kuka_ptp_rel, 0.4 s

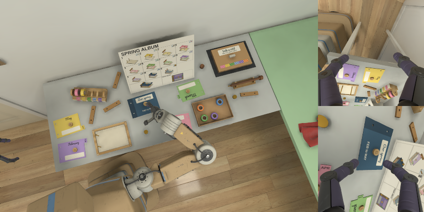R joints 73 98 -46 128 -79 8 120, 343 -460 106, 47 13 -87, 88 4 48, 50, tips 0 -33 146, 0 33 147. L joints 127 30 -124 71 -74 42 -44, 485 293 127, 3 -23 -97, 100 10 0, 94, tips 0 56 146, 0 -55 147. Torso joints 388. Base. Camera 95 -374 1264, 21 -12 -97, -46 -89 1

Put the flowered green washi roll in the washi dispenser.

R: PTP_REL {A1 -10.54, A2 19.52, A3 -3.30, A4 -0.77, A5 10.28, A6 -1.49, A7 -25.12}
R: GRIP(50.1)
L: PTP_REL {A1 -0.04, A2 -0.16, A3 -0.10, A4 -0.26, A5 -0.01, A6 0.14, A7 -0.12}
L: GRIP(94.3)
